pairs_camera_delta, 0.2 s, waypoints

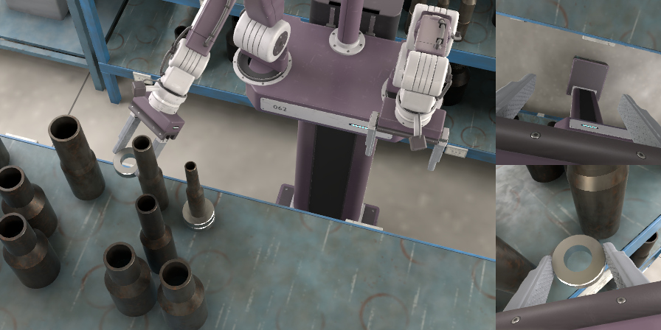R -252 -12 1643, -51 77 37, -67 -63 38, 66. L 295 -19 1480, 2 50 86, -96 -24 16, 110. Camera 2869, -2 -50 -86

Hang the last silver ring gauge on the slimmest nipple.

R: position x=+22 y=-26 z=-24 rotation rx=+0.0 ry=-0.5 rz=-0.9 grip=-10 | L: position x=+1 y=-1 z=+0 rotation rx=-0.1 ry=-0.1 rz=+0.1
